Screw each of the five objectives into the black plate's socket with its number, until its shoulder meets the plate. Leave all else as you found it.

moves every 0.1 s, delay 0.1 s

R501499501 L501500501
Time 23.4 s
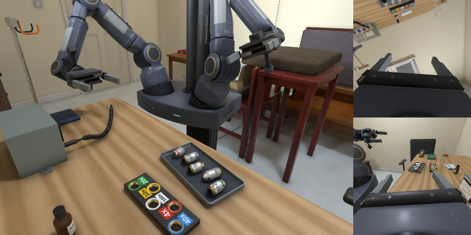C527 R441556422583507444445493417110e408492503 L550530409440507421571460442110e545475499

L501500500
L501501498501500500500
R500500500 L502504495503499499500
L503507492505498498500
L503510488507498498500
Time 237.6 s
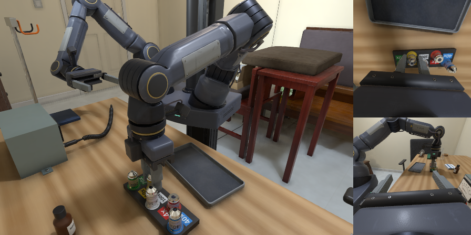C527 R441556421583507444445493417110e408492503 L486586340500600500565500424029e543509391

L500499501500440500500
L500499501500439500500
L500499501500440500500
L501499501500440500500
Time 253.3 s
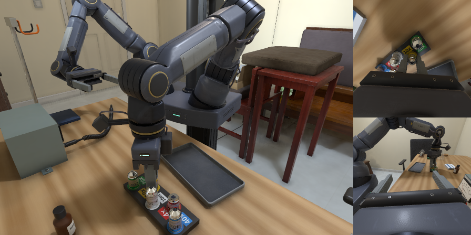C527 R441556421583507444445493417110e408492503 L486586340500600500513500599022e539506394

L501500501500561500500
L501500501500560500500
L500500500500560500500
L500500500500561500500
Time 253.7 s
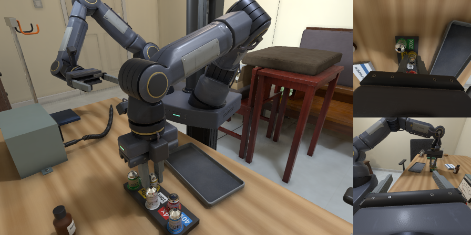C527 R441556421583507444445493417110e408492503 L486586340500600500586499552022e542509392

L501500500500561501500
L501500500500562501500
L501500500499561500500
L501500501499561500500
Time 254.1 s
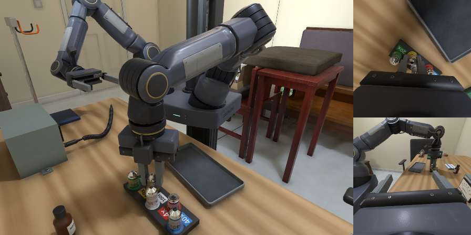C527 R441556421583507444445493417110e408492503 L486586340500600501594500465022e545512389

L501500501500561500500
L501500501500562500500
L501500501500561500500
L501500500500562500500
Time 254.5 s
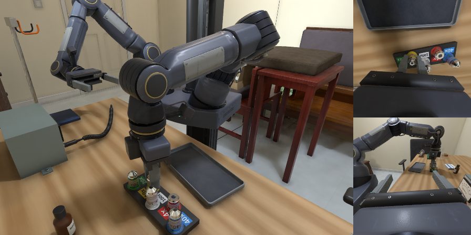C527 R441556421583507444445493417110e408492503 L486586340500600500532500405022e547516388

L501500500500561500500
L501500500500562500500
L501500500500561500500
L501500501499560500500
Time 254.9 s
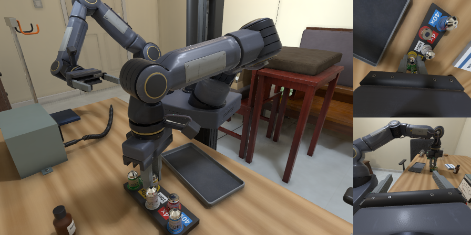C527 R441556422583507444445493417110e408492503 L486586340500600500445500416022e549519386

L501500501499562500500
L501500501500562500500
L500500501500561500500
L501500501500561500500
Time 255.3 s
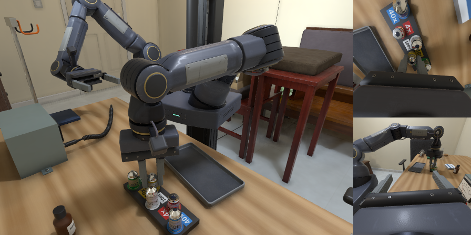C527 R441556421583507444445493417110e408492503 L486586340500600500400500491022e550522385

L501500501500557500510
L501500501500537500507
L501500501500515500500
L499499501
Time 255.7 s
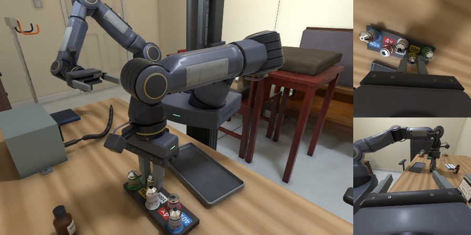C527 R441556421583507444445493417110e408492503 L486587340500600500421500561031e551525384

hold
hold
hold
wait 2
L501499501500475500500
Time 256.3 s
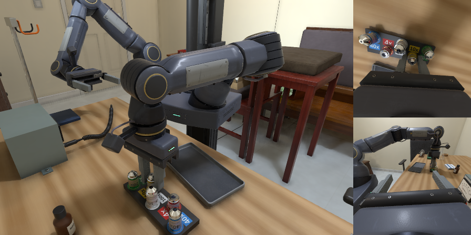C527 R441556421583507444445493417110e408492503 L486587340500600500422499563029e551525384

L501499501500450500500
L500498501500440500500
L500499501500440500500
L500499500500438500500
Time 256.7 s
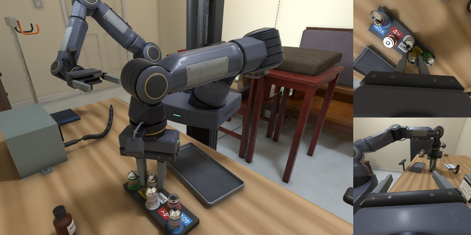C527 R441556421583507444445493417110e408492503 L486586340500600500401500511029e550523385

L500499500500439500500
L501499501500438500500
L501499501500439500500
L501499501500439500500
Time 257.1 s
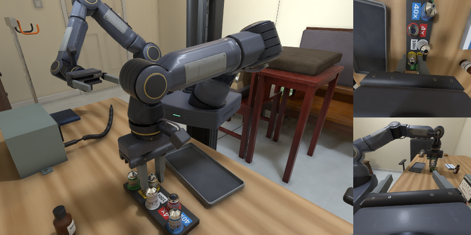C527 R441556421583507444445493417110e408492503 L486587340500600500430500428029e549520386

L500499501500438500500
L500499501500440500500
L500499501500439500500
L500499501500440500500
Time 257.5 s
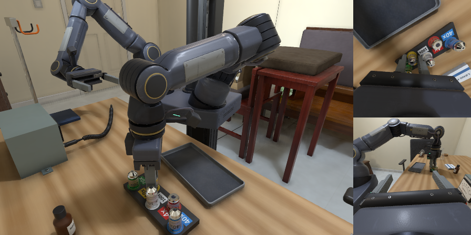C527 R441556421583507444445493417110e408492503 L486587340500600500513500401029e547516388

L500499501500439500500
L501499501500439500500
L501499501499438500500
L500498501499438500500
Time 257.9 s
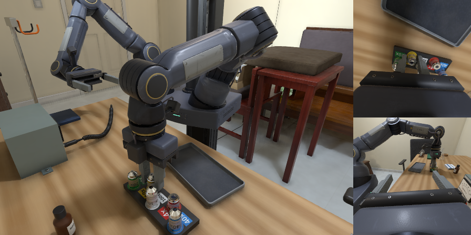C527 R441556421583507444445493417110e408492503 L486587340500600501585500447029e545513389

L500499501500439500500
L500499500500439500500
L500499500500440500500
L500498501500439500500
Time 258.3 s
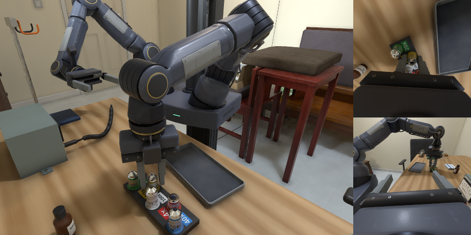C527 R441556421583507444445493417110e408492503 L486587340500600500594500533029e543509391

L501499501500439500500
L500499501500439500500
L500499501500438500500
L500499501500439500500
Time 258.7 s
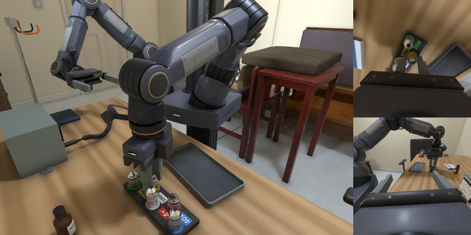C527 R441556421583507444445493417110e408492503 L486586340500600500532500595029e540506393

L501499501500444500490
L501499501500464500500
L500499501500486500500
hold
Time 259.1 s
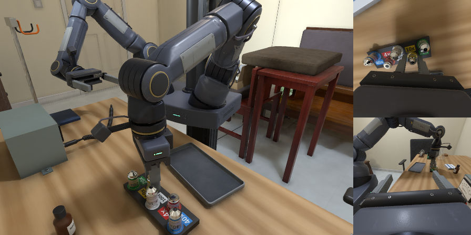C527 R441556421583507444445493417110e408492503 L486586340500600500459500591029e537504395

hold
hold
L501500501500504500500
L501500501500525500496
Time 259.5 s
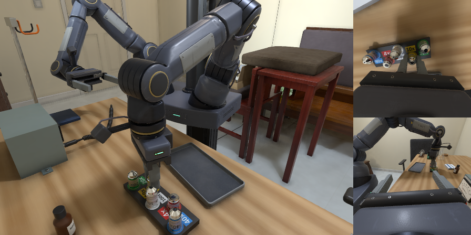C527 R441556421583507444445493417110e408492503 L486586340500600500457500590022e537504395

L501500501500548500500
L501500501500558500500
L501500500500560500500
L501500500500561500500
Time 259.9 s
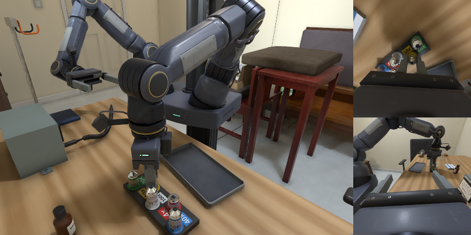C527 R441556421583507444445493417110e408492503 L486586340500600500513500599022e539506394

L501500500500561500500
L501500500500562500500
L501500500500562500500
L501500500500561500500
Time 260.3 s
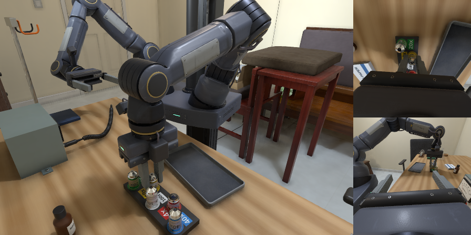C527 R441556422583507444445493417110e408492503 L486586340500600500586499551022e542509391

L501500500500560500500
L501500500500562501500
L501500500500562501500
L500500500499561500500
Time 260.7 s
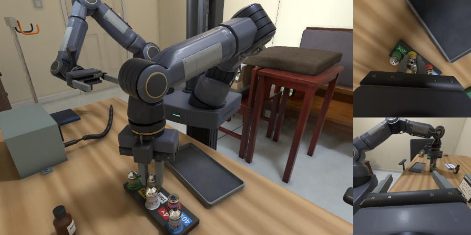C527 R441556421583507444445493417110e408492503 L486586340500600501594500465022e545512389

L500500500499561500500
L500500500500561500500
L500500500500560500500
L500500500500560500500
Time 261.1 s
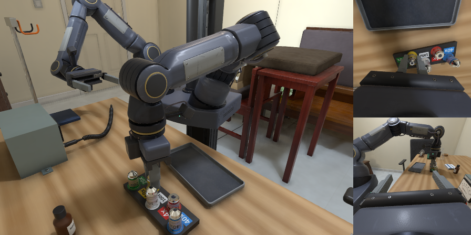C527 R441556421583507444445493417110e408492503 L486586340501600500531500405022e547516388

L500500500500561500500
L500500501500563500500
L500500501500561500500
L500500501500561500500
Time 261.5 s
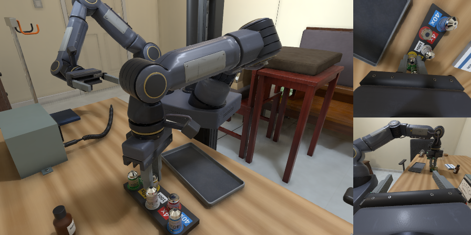C527 R441556421583507444445493417110e408492503 L486586340500600500445500416022e549519386

L500500501500562500500
L500500501500561500500
L500500501500562500500
L500500501500561500500
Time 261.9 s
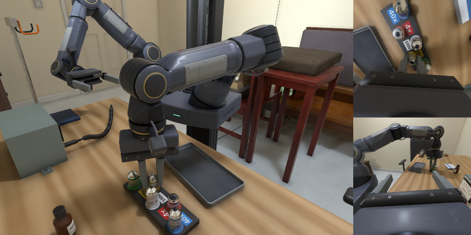C527 R441556421583507444445493417110e408492503 L486586340500600500400500491022e550523385

L501500501500557500510
L501500501500536500507
L501500501500514500500
hold
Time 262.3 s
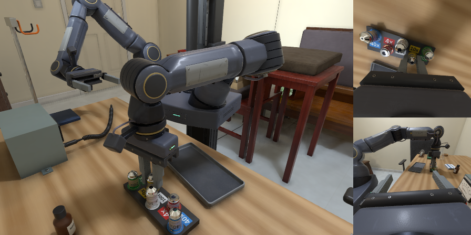C527 R441556421583507444444493417110e408492503 L486586340500600500421500561025e551525384

hold
hold
hold
hold
L500499501500475500500
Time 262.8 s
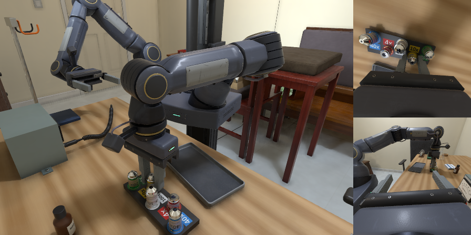C527 R441556421583507444445493417110e408492503 L486587340500600500422500563029e551525384

L500499501500451500500
L500498501500441500500
L500499501500441500500
L501499500500440500500
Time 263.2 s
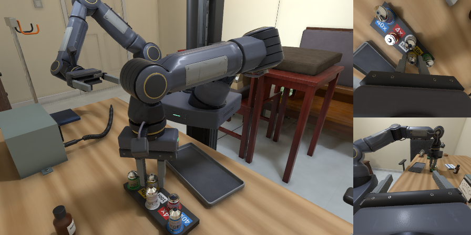C527 R441556421583507444445493417110e408492503 L486586340500600500400500500029e550523385

L501499500500441500500
L500499501500440500500
L500499502500440500500
L500499501500441500500
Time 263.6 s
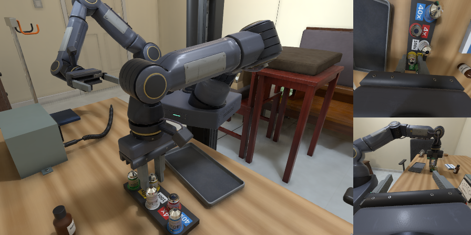C527 R441556421583507444445493417110e408492503 L486587340500600500436500423029e549520386

L500499501500440500500
L500499501500441500500
L501499501499441500500
L501499500499441500500
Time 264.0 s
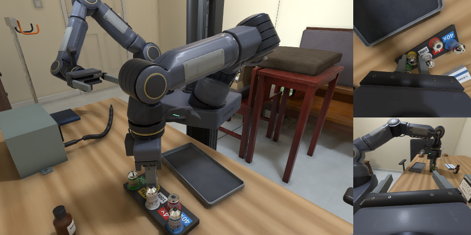C527 R441556421583507444445493417110e408492503 L486587340501600501518500402029e547517387

L500499501500441501500
L500499501500439501500
L501499501500440500500
L500498501500441500500
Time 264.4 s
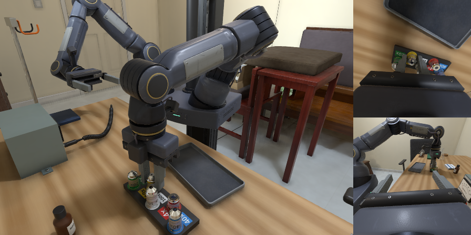C527 R441556421583507444445493417110e408492503 L486587340500600500587500450029e546513389

L500499501500440500500
L500499501500439500500
L500499500500441500500
L501499500500441500500
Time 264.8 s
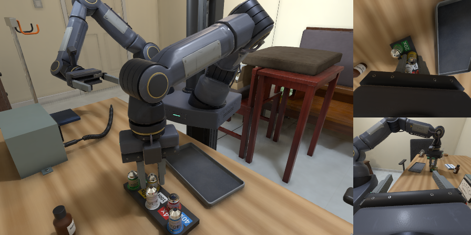C527 R441556421583507444445493417110e408492503 L486586340500600500594500535029e543510391

L501499501500440500500
L501499501500440500500
L500499501500441500500
L500499501500441500500
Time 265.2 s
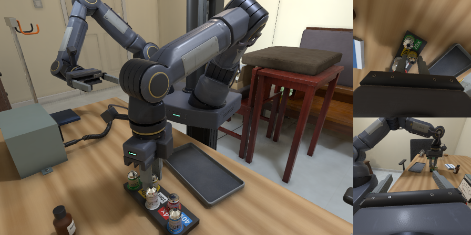C527 R441556421583507444445493417110e408492503 L486586340500600500532500595029e540507393

L500499501500445500488
L500499501500464500500
L501499500500487500500
hold
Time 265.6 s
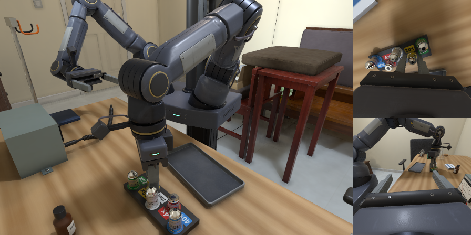C527 R441556421583507444445493417110e408492503 L486586340500600500470500595029e537504395

hold
hold
L501499500500504500500
L500499500500524500494
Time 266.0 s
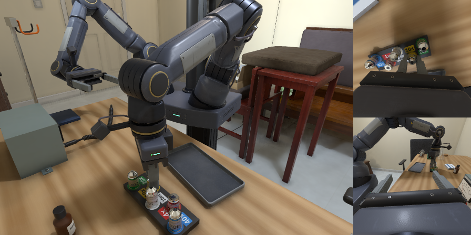C527 R441556422583507444445493417110e408492503 L486586340500600500470500595022e537504395

L500499500500546500500
L501499500500557500500
L501499500500559500500
L501500500500559500500
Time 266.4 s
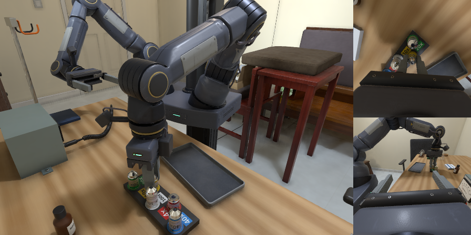C527 R441556421583507444445493417110e408492503 L486586340500600501533499594022e539506393

L501500500500560500500
L501500500500559500500
L501500501500558500500
L501500501500558500500
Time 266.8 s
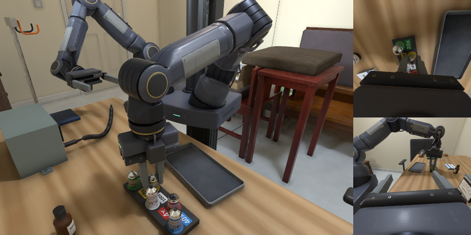C527 R441556421583507444445493417110e408492503 L486586340500600500594499535022e542509391

L501500501500558500500
L501500500500559500500
L501500500500559500500
L501500500500559500500
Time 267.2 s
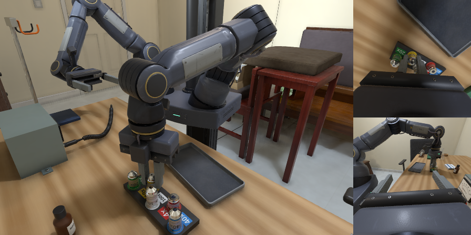C527 R441556421583507444445493417110e408492503 L486586340500600500582500442022e546513389

L501500500500558500500
L501500501500558500500
L501500501500560500500
L501500501500559500500
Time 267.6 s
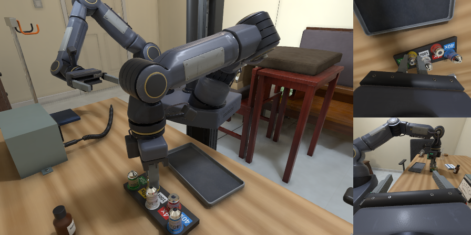C527 R441556421583507444445493417110e408492503 L486586340500600500520500402022e547516388

L501500501500558500500
L501500500500558500500
L501500500500560500500
L501500501500560500500
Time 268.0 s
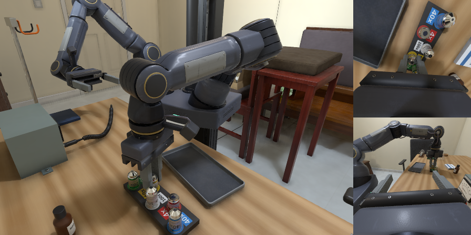C527 R441556421583507444445493417110e408492503 L486586340500600500439500420022e549519386

L501500501500559500500
L500500501500558500500
L500500501500557500500
L501500501500545500500
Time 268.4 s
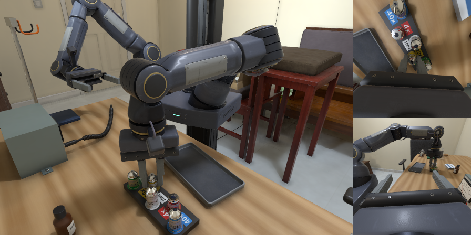C527 R441556421583507444445493417110e408492503 L486586340500600500400500494022e550522385

L501500501500532500500
L501500501500525500500
L501500501500524500500
L501500501500524500500
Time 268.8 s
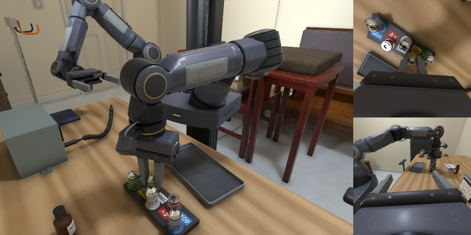C527 R441556421583507444445493417110e408492503 L486586340500600500408500540022e551524385

L501500501500523500500
L500500500500515500500
hold
hold
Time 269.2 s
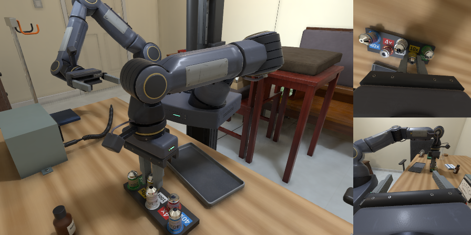C527 R441556422583507444445493417110e408492503 L486586340500600501422500562022e551525384

L500499500499500500512
hold
hold
hold
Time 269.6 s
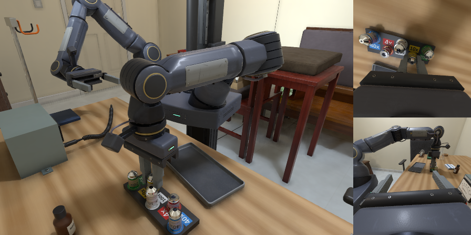C527 R441556421583507444445493417110e408492503 L486586340500600500422500563025e551525384

L500499501
hold
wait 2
L500495501
L500490501
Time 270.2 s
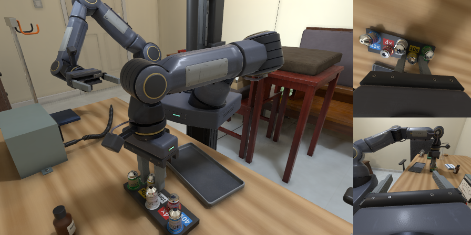C527 R441556421583507444445493417110e408492503 L486587340500600500422500563034e551525384

L501481502500499501500
L502474505499497501506
L506467511496493502500
L509465519492488504517
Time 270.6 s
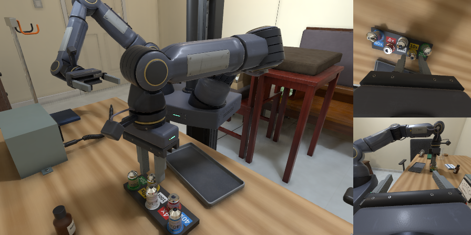C527 R441556421583507444445493417110e408492503 L486580341499600499421500561034e552522386

L513466528489482507500
L516467535487477510511
L518469539487475513500
L519469540487475514509
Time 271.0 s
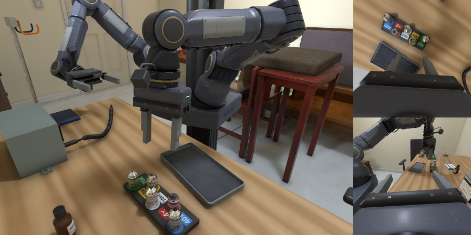C527 R441556421583507444445493417110e408492503 L491566351492598483408499540062e566507396

L517472537488477514500
L514476531490480513503e519462559
L510484522494487510500
L507491514497493506500
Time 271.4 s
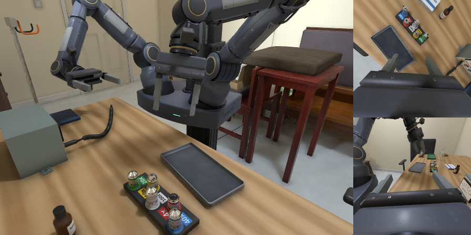C527 R441556422583507444445493417110e408492503 L498554366482590461402484509074e579487421

L503495507499496503500
hold
hold
hold
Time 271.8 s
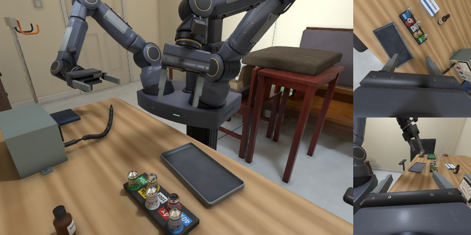C527 R441556421583507444445493417110e408492503 L500552370480588457402479502074e580483430

hold
hold
hold
hold
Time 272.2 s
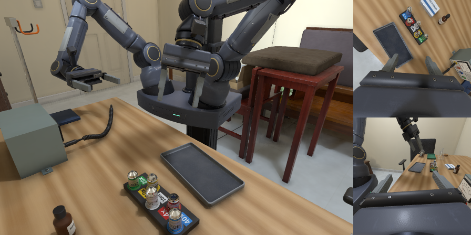C527 R441556421583507444445493417110e408492503 L500552370480588458402479502074e580483429

hold
hold
hold
hold
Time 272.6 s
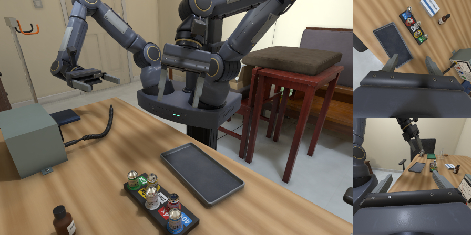C527 R441556421583507444445493417110e408492503 L500552370480588458402479502074e580483429

done
